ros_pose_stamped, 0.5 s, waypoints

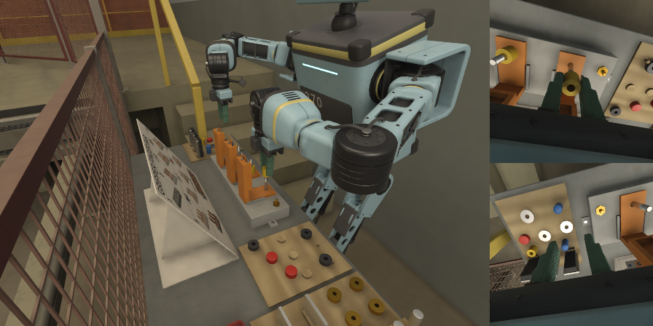R 366 -267 161, 0 0 -100, -1 100 0, 37. L 356 89 119, 0 1 -100, 0 100 1, 24. Base. Camera 660 674 546, -32 -79 -52, -92 39 -4
right_pose: {position: {x: 0.3656, y: -0.2673, z: 0.1609}, orientation: {x: 0.003, y: -1.000, z: -0.001, w: 0.002}}
right_gripper: {position: 0.0373}
left_pose: {position: {x: 0.3562, y: 0.0892, z: 0.1195}, orientation: {x: 0.001, y: -1.000, z: -0.004, w: 0.002}}
left_gripper: {position: 0.0236}
base: {forward: 0.0000, left: 0.0000, turn_left: 0.000}

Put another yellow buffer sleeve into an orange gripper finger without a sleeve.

left_pose: {position: {x: 0.3562, y: 0.0893, z: 0.1104}, orientation: {x: 0.002, y: -1.000, z: -0.004, w: 0.002}}
left_gripper: {position: 0.0000}
base: {forward: -0.0002, left: 0.0001, turn_left: 0.000}
